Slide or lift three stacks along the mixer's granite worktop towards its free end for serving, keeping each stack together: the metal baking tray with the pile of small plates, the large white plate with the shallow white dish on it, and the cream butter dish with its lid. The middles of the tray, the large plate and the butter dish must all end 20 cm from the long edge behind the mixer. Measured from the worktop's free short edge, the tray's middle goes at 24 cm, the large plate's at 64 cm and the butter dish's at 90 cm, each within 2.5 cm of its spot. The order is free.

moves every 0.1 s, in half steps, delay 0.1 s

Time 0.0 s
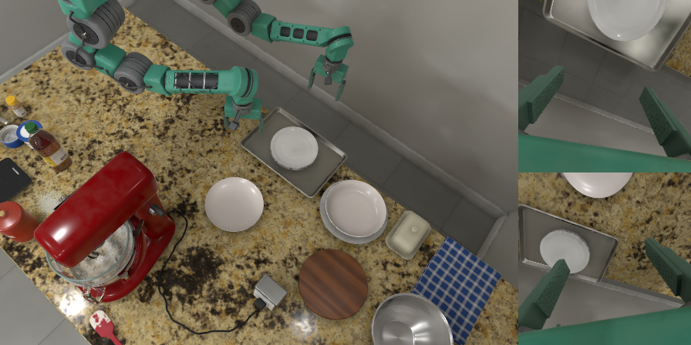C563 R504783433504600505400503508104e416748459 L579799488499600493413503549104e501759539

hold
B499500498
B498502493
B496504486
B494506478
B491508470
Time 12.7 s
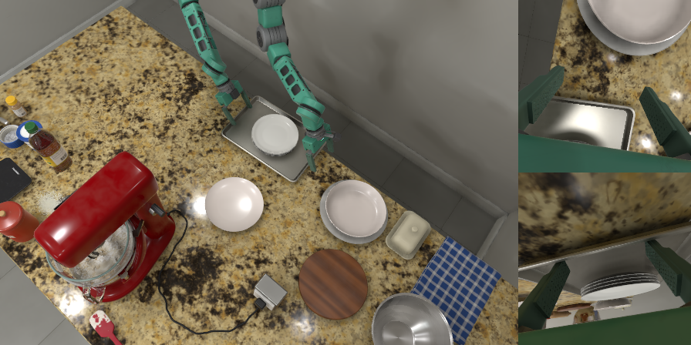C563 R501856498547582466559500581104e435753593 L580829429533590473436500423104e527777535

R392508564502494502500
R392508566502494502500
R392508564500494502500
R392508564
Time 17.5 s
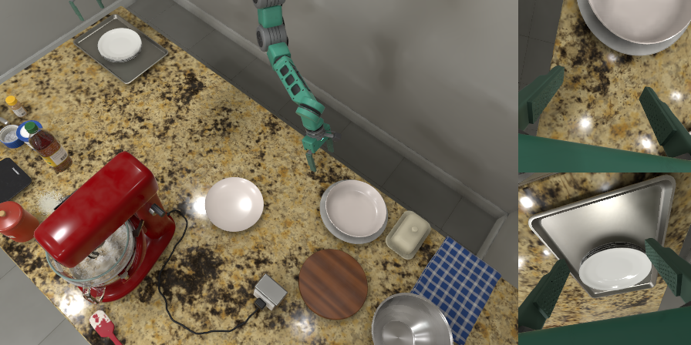C563 R324830615525595479564500577104e399751611 L580829429533590473436500423104e527777535

hold
hold
hold
hold
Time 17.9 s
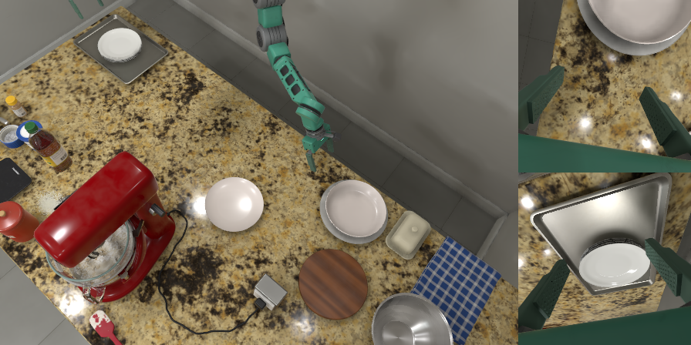C563 R324828615525595479564501577104e400751611 L580829429533590473436500423104e527777535

R500500500 B501503500
B503511500
B505522500
B507534500
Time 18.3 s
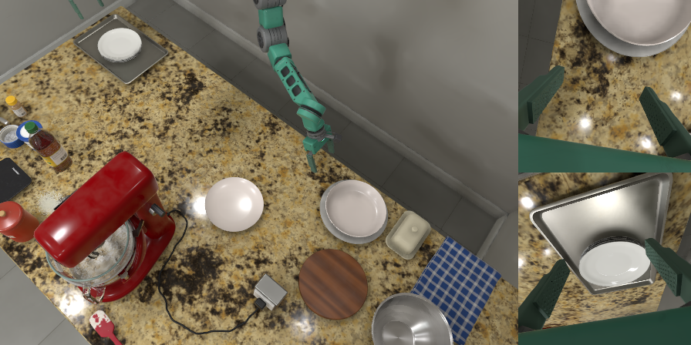C563 R326828613525595479564501577104e401751610 L582829428533590473436500423104e528777534

B510545500
B512555500
B514562500
B515566500
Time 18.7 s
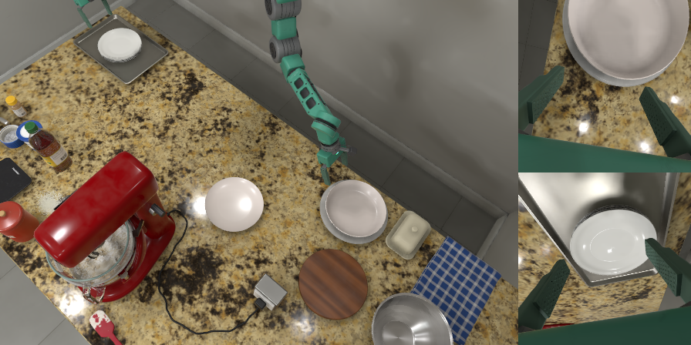C563 R339828599525595479564501577104e413751597 L595829413533590472436500423104e540777521

B515567501
B515567501
B515565500
B514559500
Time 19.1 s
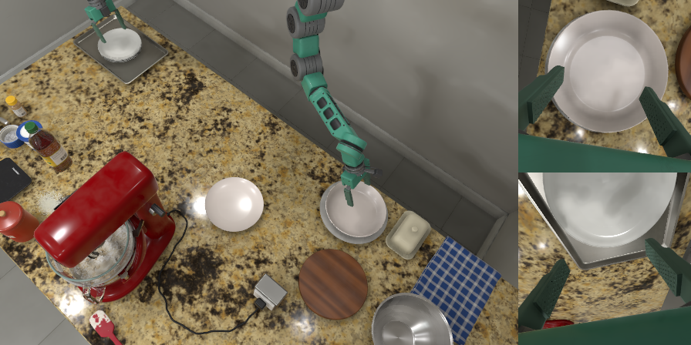C563 R359828577525595479564500577104e432751576 L615829392533590473436500423104e559777501

B511551500
B509542500
B507531500
B505519500
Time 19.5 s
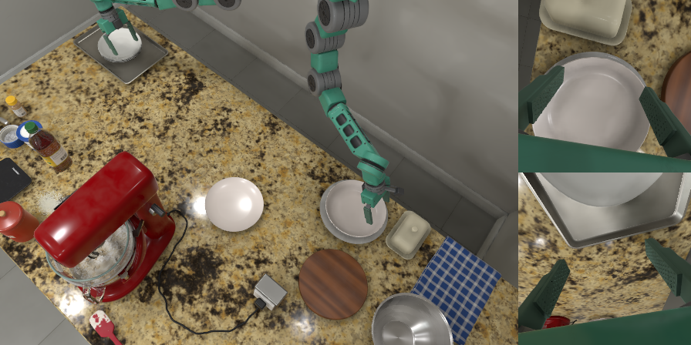C563 R372828563525595479564500577104e447751560 L628829378533590473436500423104e574777484

B502508500
hold
hold
hold
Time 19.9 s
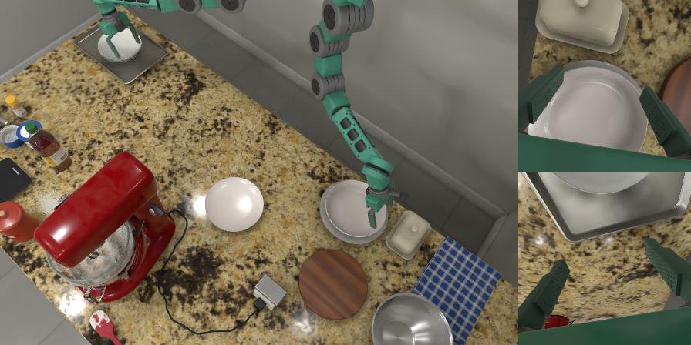C563 R375828560525595479564500577104e451751556 L631829374533590473436500423104e578777480

hold
hold
L506506494
L514512488
L528528478
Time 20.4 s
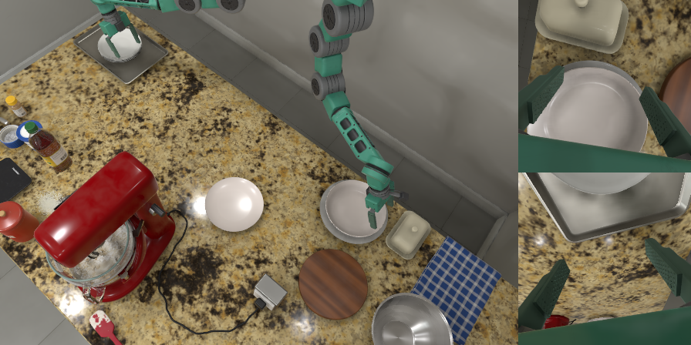C563 R375828560525595479564500577104e451751556 L631829374533590473436500423104e578777480

L538544468
L546566462
L546578462
L534582474
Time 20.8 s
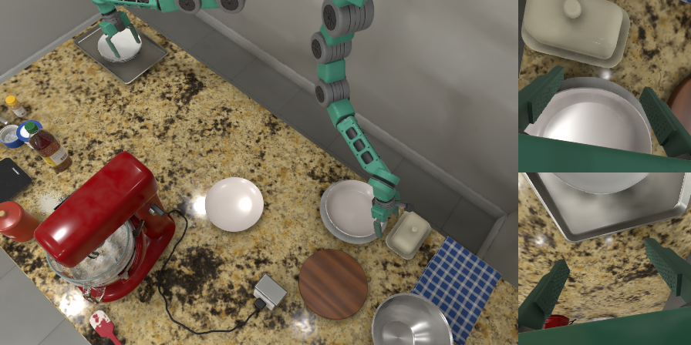C563 R375828559525595479564501577104e451751556 L639840367533590473436500423104e581777473

L516576486
L504562496
L498546502
L492526508
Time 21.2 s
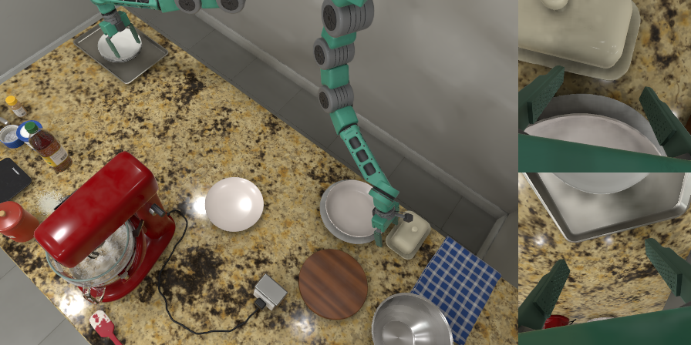C563 R375828560525595479564501577104e451751556 L643854365533590473436500423104e584777467

L482514516500498500500
L474504520
L470502524
L456506538
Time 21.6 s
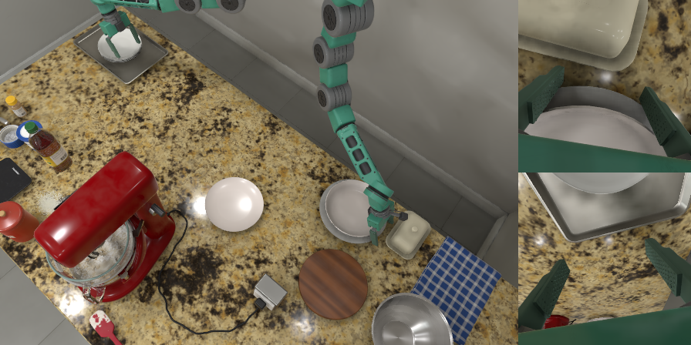C563 R375828559525595479564500577104e451751556 L640856367534590473437500423104e583778469

L438508556
L418512572502498502500
L406512582
L400512588502498504500
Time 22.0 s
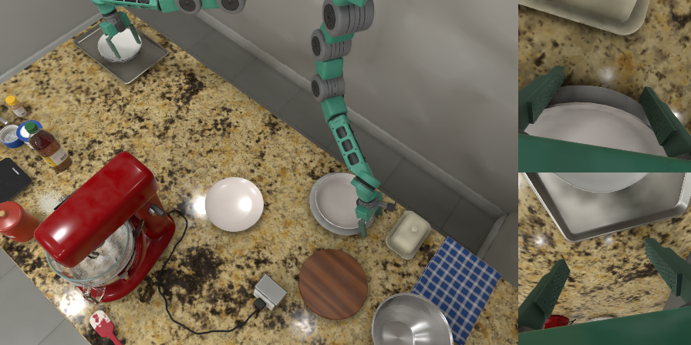C563 R375828559525595479564500577104e451751556 L628856377535590472437500422104e578779480

L400512588
L402512586504498502500
L400510586504496502500
L400510586502496502500
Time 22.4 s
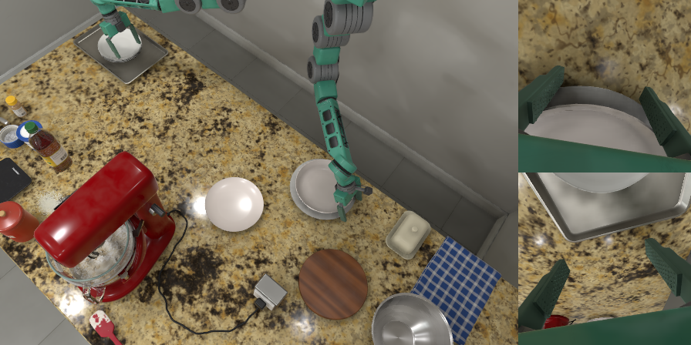C563 R375828559525595479564500577104e451751556 L610856392534590473438500421104e574777498

L400508586
L400508586502498502500
L402508584502498502500
L406508578502496502500
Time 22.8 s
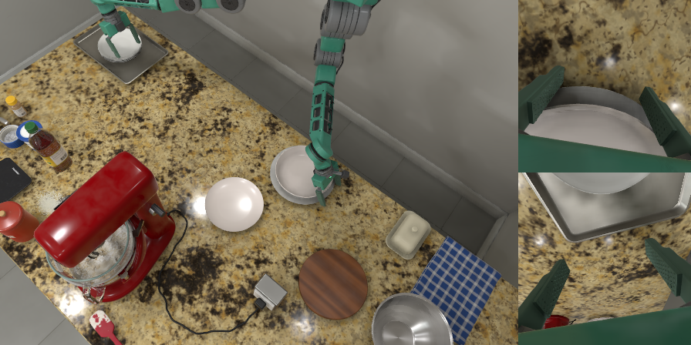C563 R375828560525595479564500577104e451751556 L593856406535590473439500420104e580773513

L404508580
L404508580504498502500
L402508580504498502500
L402506578
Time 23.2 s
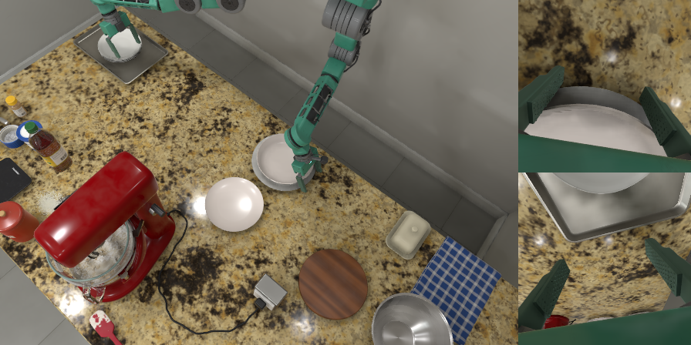C563 R375828559525595479564500577104e451751556 L572856422535590474441499419104e595770516

L402506578506498502500
L400506576
L398506576506500504500
L400506576506500504500
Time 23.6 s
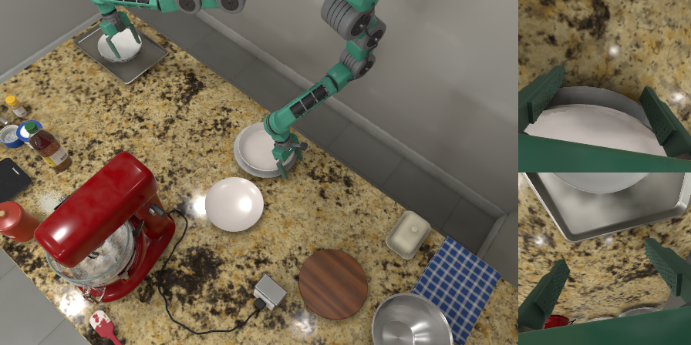C563 R375828559525595479564500577104e451751556 L553856436534591475442499419104e606770505

L400506576506500504500
L398506576506500504500
L396506576506500504500
L396506576506500504500
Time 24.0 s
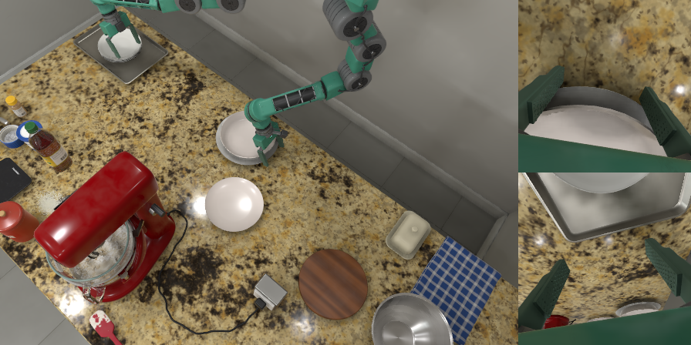C563 R375828559525595479564500577104e451751556 L533857450531592476442499419104e603774491

L398506576506502504500
L398504576506502504500
L398504576506502504500
L396504576506502504500
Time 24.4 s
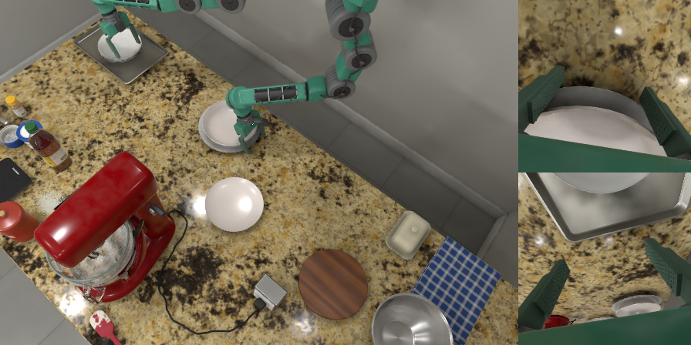C563 R375828559525595479564500577104e451751556 L516857462529593478442499419104e589778484

L398504574506504504500
L400504574506504504500
L400504576506504504500
L400504576
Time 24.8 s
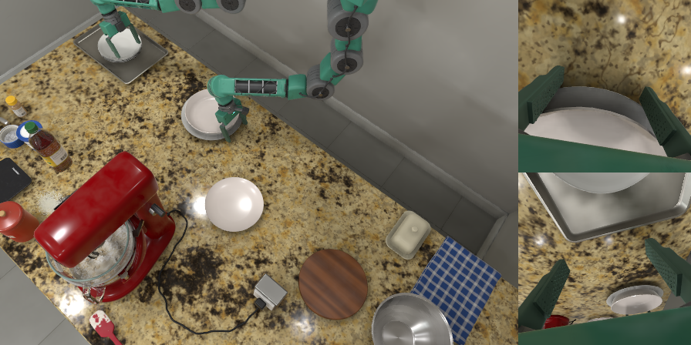C563 R375828559525595479564501577104e451751556 L494857478526595480440499420104e572779483

L402502574504504502500
L406502570504504502500
L414502564504504502500
L426500554
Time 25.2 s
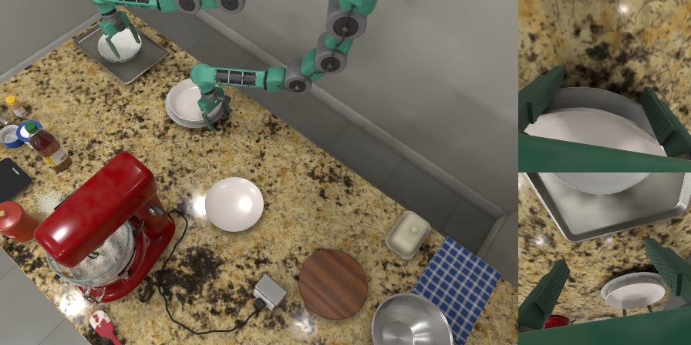C563 R375828559525595479564501577104e451751556 L475857492524595481438500421104e552776487

L440500544502502502500
L452498536502502502500
L458498532
L464498528500502502500
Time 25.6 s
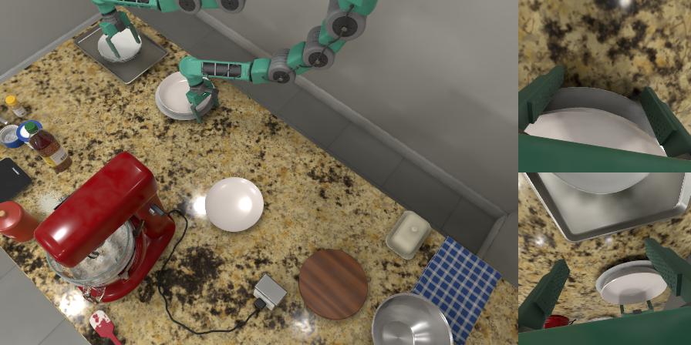C563 R375828559525595479564501577104e451751556 L463858500524595482437500422104e538770492

L472498522
L484498512
hold
hold
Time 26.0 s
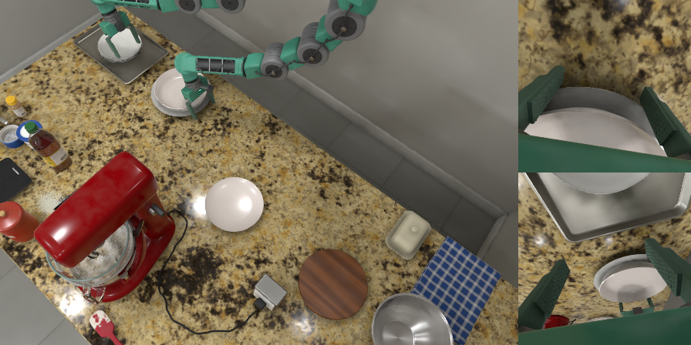C563 R375828559525595479564501577104e451751556 L459857504523595481437500423104e531766494

hold
L504490494
L510476490
L516450486504500502500
L514424488504502504500
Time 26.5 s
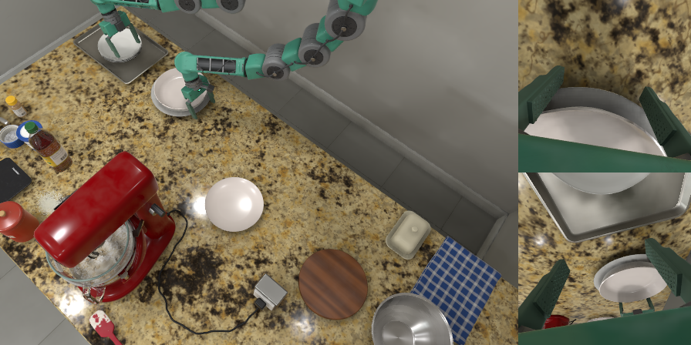C563 R375828560525595479564501577104e451751556 L459855503522596481437500423104e533767493

L514400488506502506500
L520394486506500506500
L540406472
L566426454498500498500
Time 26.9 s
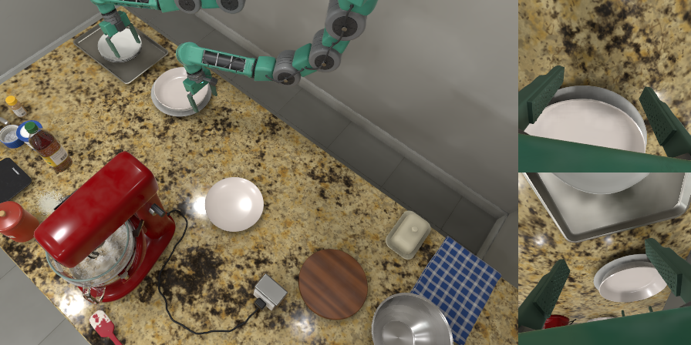C563 R375828560525595479564501577104e451751556 L462838500518597485436500423104e543771490

L588460442494500492500
L600482434492500490500
L604496430492500488500
L606498428490500488500
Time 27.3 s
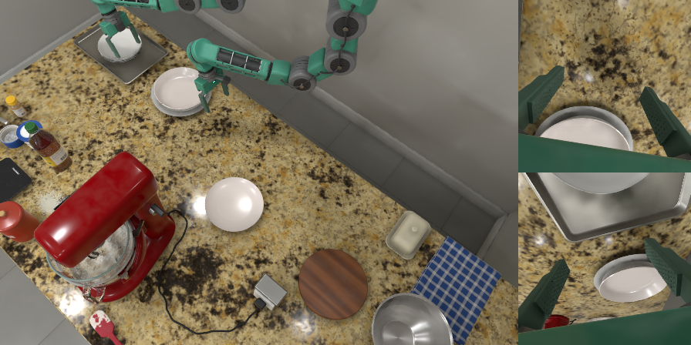C563 R375828560525595479564500577104e451751556 L478827490520596483436500423104e558773486

L604500430490500488500
L606500430490500488500
L604500430490500488500
L606500428490500488500
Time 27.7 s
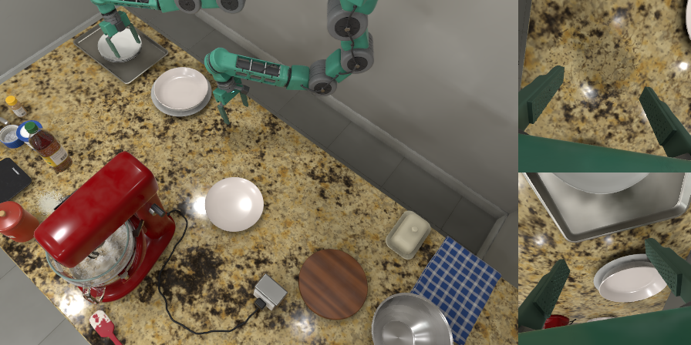C563 R375828560525595479564500577104e451751556 L496826478526594478436500423104e575773483

L606498428490500488500
L606498428490500488500
L604498430490500488500e576476516
L604500432492500488500e574476522
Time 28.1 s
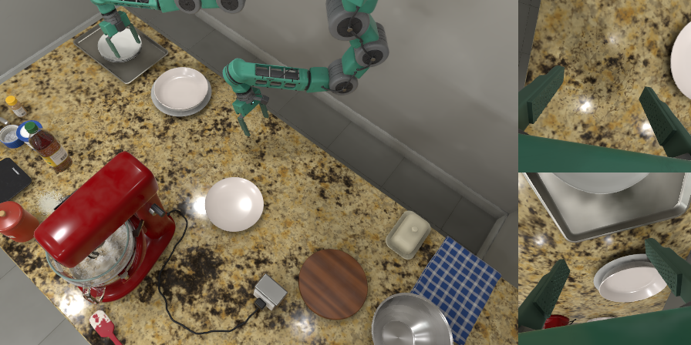C563 R375828559525595479564500577104e451751556 L519825462533590472436500423104e592770484

L604498430492500490500e572476532
L604500430492500490500
L604500430492500492500e560484552
L602500432494500492500
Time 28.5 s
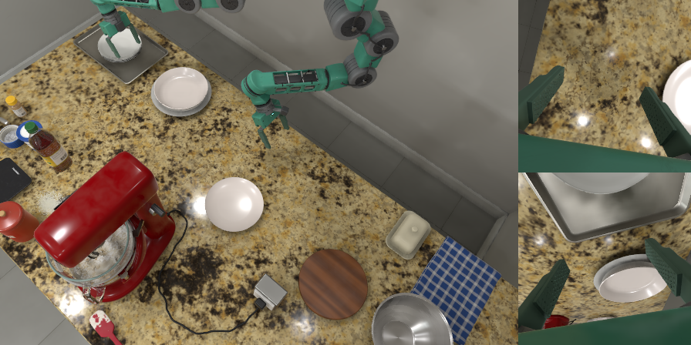C563 R375828559525595479564500577104e451750556 L539825449539586468437500423104e607766490

L604500432494500494500
L602500432494500494500
L604502432
L602500432496500496500
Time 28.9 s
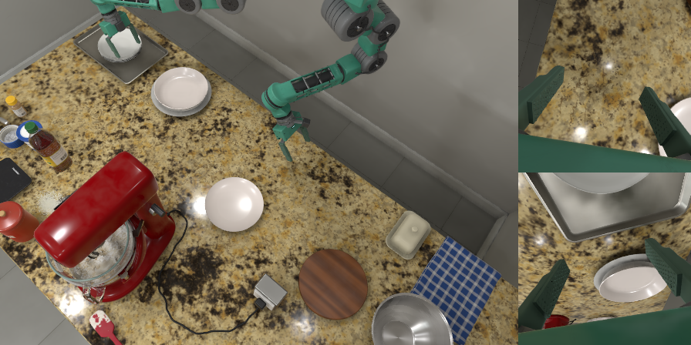C563 R375828559525595479564501577104e451751556 L557825437542584465437500423104e614762505

L602500432
L600502430
L600504430
L600502430
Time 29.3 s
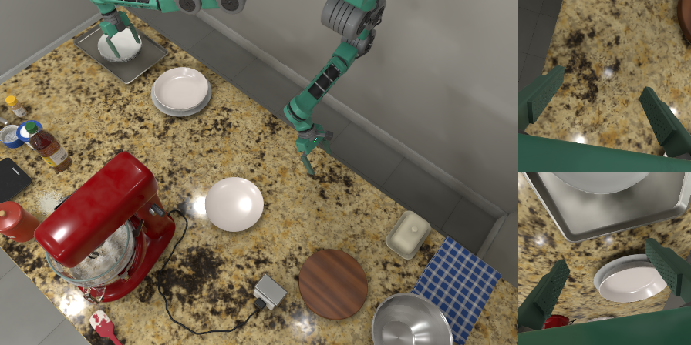C563 R375828560525595479564501577104e451751556 L580825422544583465437500422104e603760523

L600502432
L600502432
L602504430500500502500
L602504430
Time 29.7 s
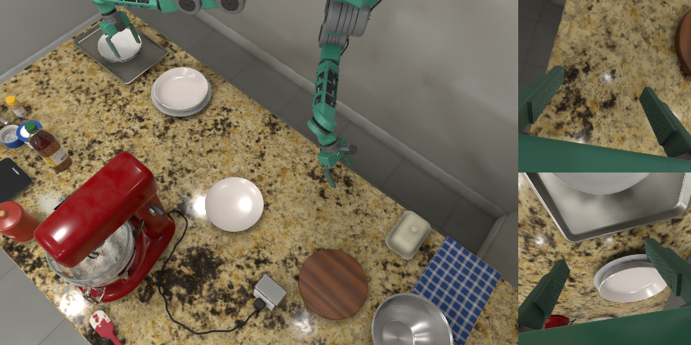C563 R375828560525595479564501577104e451751556 L599825409544583465437500422104e581764525

L600504430500500504500
L600506432502502504500
L600506432504502504500
L600504432504500504500
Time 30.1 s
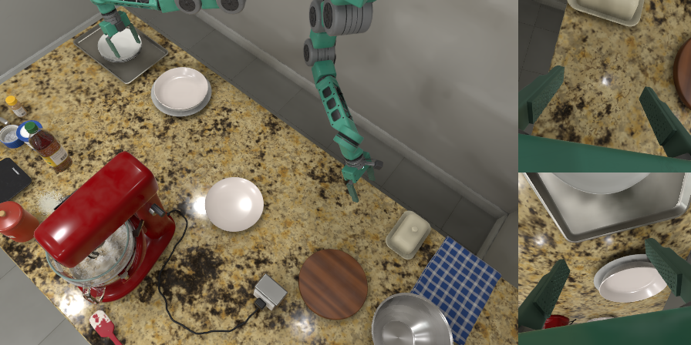C563 R375828560525595479564501577104e451751556 L619826396542584466437500423104e570771510

L600506432504500506500
L598506434506500508500
L598508434508500508500
L598506432508500508500
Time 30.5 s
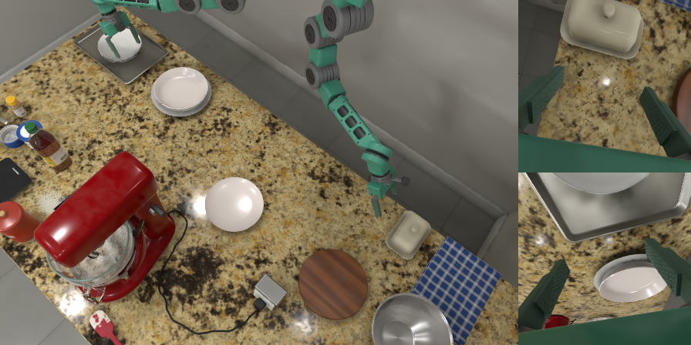C563 R375828559525595479564501577104e451751556 L636827385539586468437500423104e574775489

L596508434508500510500
L596506438508500510500
L590506440506500510500
L580506446506500508500
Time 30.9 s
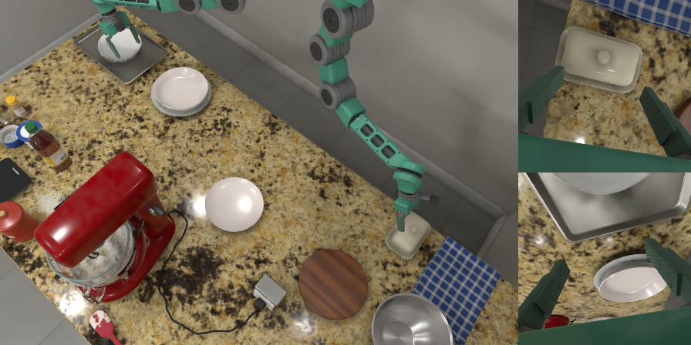C563 R375828560525595479564501577104e451751556 L658829370532591474437500423104e587774467

L558506460504500506500
L536504476504500504500
L516506490
L504502496
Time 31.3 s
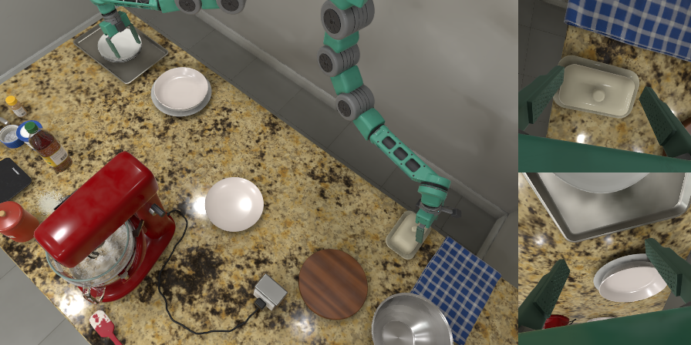C563 R375828559525595479564501577104e451751556 L671830362528593477437500423104e598768453

hold
hold
hold
hold
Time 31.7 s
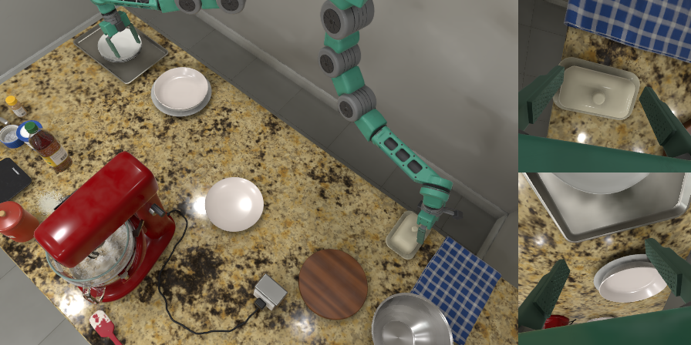C563 R375828560525595479564500577104e451751556 L672830362527594478437500423104e599767453

Re498492500 L504508496e504486496
L512520490
L522538480
L532558474
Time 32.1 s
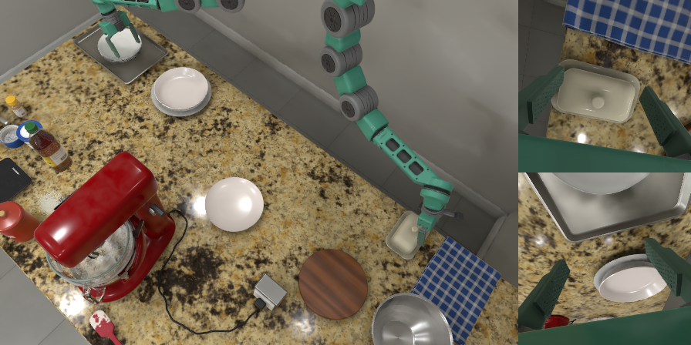C563 R375828560525595479564500577104e450750556 L673833360527594477437500423104e600765451

L538574468
L540584468
L528580478
L512566490
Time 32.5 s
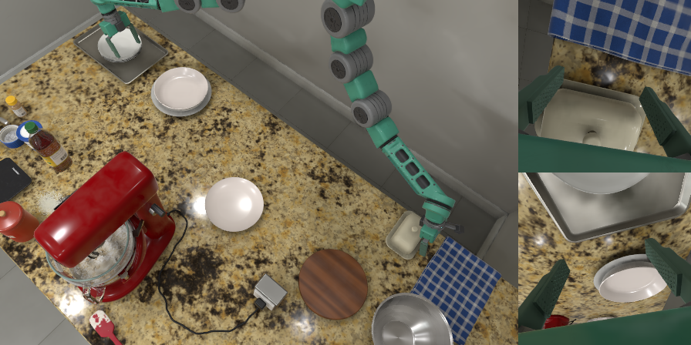C563 R375828559525595479564501577104e450750556 L680848354527594478436500423104e608760442

L498552500
L492538506
L488520512
L480508520500498498500
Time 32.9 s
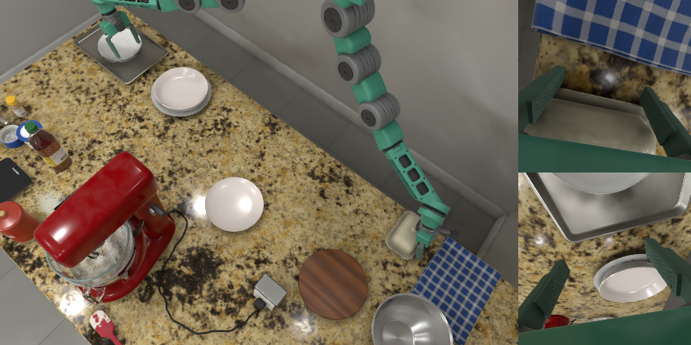C563 R375828559525595479564500577104e450750556 L680857354527594477436500423104e612755436

L464504532500496500500
L446506546500494500500
L428508562500492502500
L412508574502492502500
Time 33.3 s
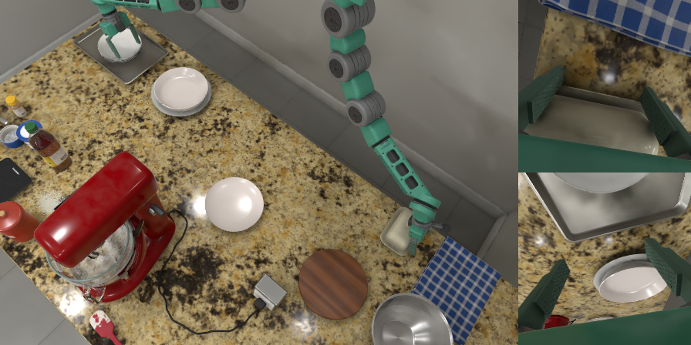C563 R375828559525595479564500577104e451750556 L673857360529593477439500421104e605764445

L402510580502490502500
L398508582502490502500
L394510582502492502500
L396508578502494502500
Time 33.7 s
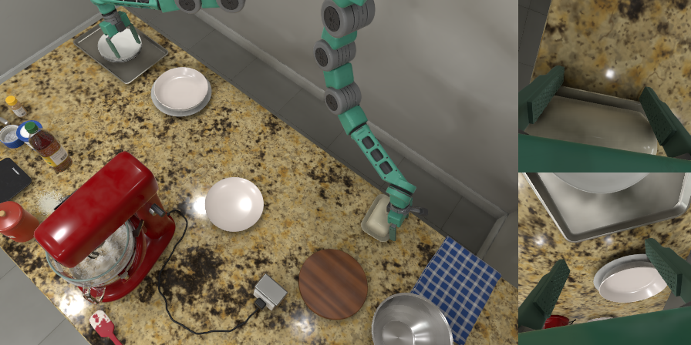C563 R375828559525595479564500577104e451750556 L657857373530593479443499418104e589774464

L394508576502494502500
L392508576504494502500
L390508576504494502500
L392508572502494502500
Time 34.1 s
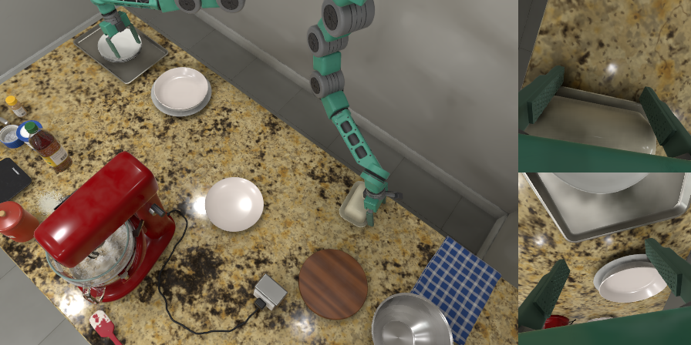C563 R375828559525595479564500577104e451750556 L634857389531593481447500415104e577776483

L394504566500494502500
L392506568
L390504568502496502500
L392504566
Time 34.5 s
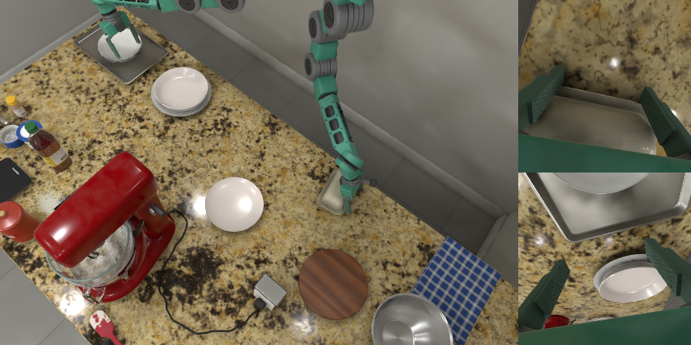C563 R375828559525595479564500577104e451750556 L614857402531593482450500414104e572774500

L392504564
L392504564
L390504566502500502500
L392504564
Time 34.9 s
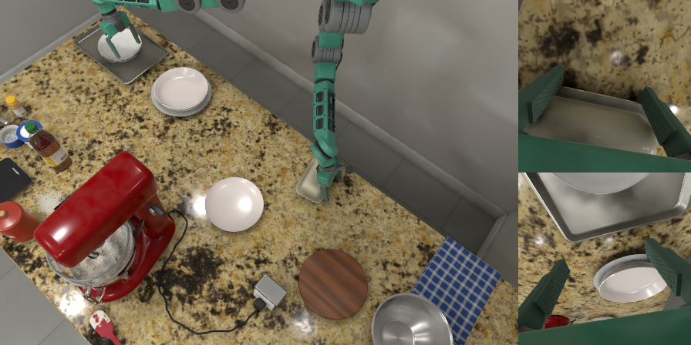C563 R375828559525595479564500577104e451750556 L595857413531593482451500413104e578770514

L392504562
L392504562504502502500
L390504564504502504500
L392502562504502504500
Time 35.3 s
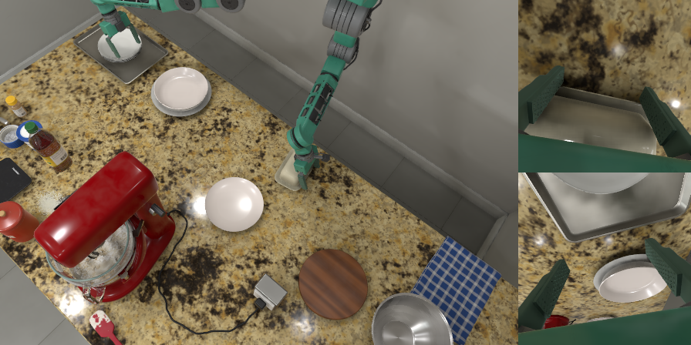C563 R375828559525595479564500577104e451750556 L571858426531594482450500413104e593767517

L392502562502504504500
L390502562502504502500
L390502564504504502500
L388502564504506502500
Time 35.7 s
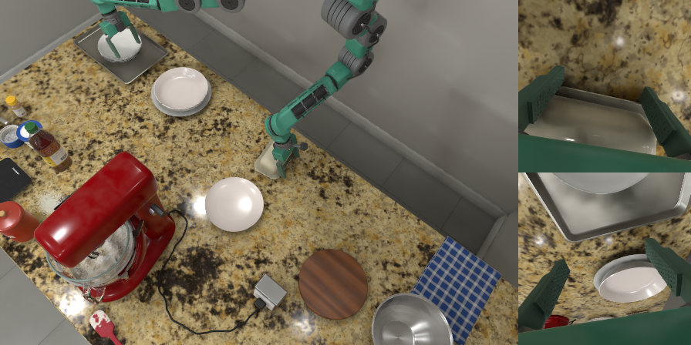C563 R375828559525595479564500577104e451750556 L553858437529594482449499414104e604769505

L390502564504506502500
L390502566502506502500
L392502566502508504500
L392502568502508504500
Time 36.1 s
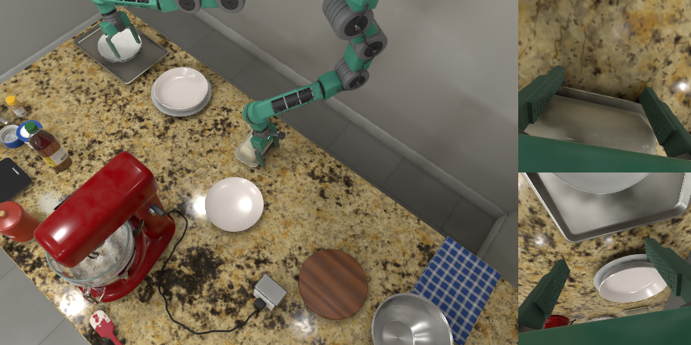C563 R375828559525595479564500577104e451750556 L532858449528594482446500416104e600773491

L396500566502508502500
L402500564502508500500
L418500554502508502500
L434500546502506502500
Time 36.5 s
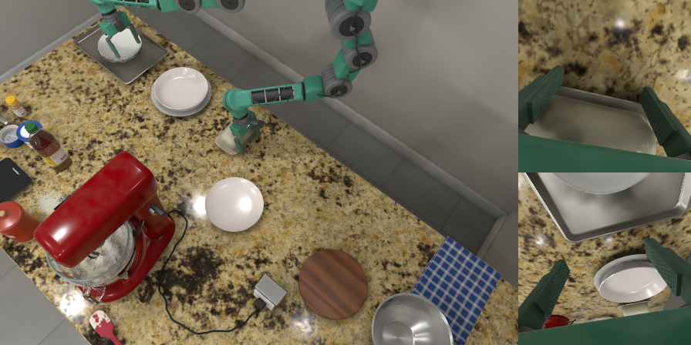C563 R375828559525595479564500577104e451750556 L509858464526595480440500420104e586776484

L448500536502506502500
L454500532502506500500
L464500526
L474498518
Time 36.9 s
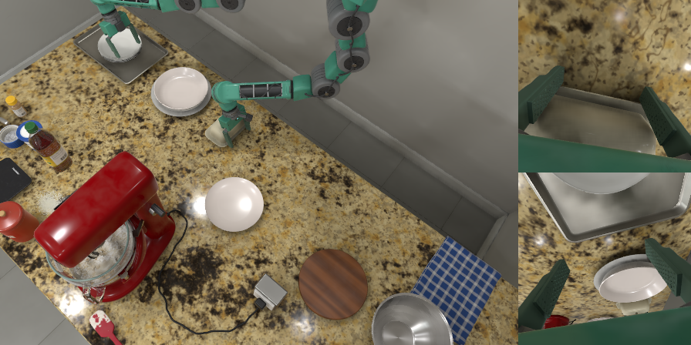C563 R375828559525595479564500577104e451750556 L498858471524595480437500422104e576777483

L490492508
L504482496
L512460488502502502500
L516440486502502504500
